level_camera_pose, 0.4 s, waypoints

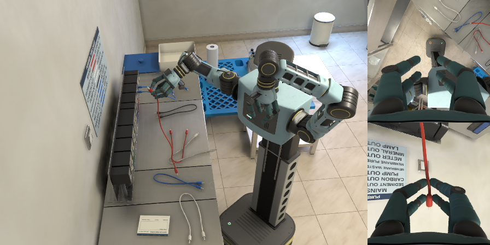R -185 925 1245, -79 47 -38, 44 0 -90, 1, tips 18 -9 131, 19 8 132, -19 14 130, -19 -12 130. L 241 825 946, 0 100 0, -65 0 76, 30, tips 19 23 131, 19 -23 131, -19 -23 132, -19 23 131. Base. Camera 2325, -4 67 75, 100 6 0
R454731561421547462544500410001t500500500i500500500m500500500r500500500 L560706487500600500435500576030t500500500i500500500m500500500r500500500 B500500500

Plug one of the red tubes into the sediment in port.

R454731561421548462544500410000t501515493i500479489m500483492r500517492 L560706486500600500435500576030m500499500r500501500 B509512500
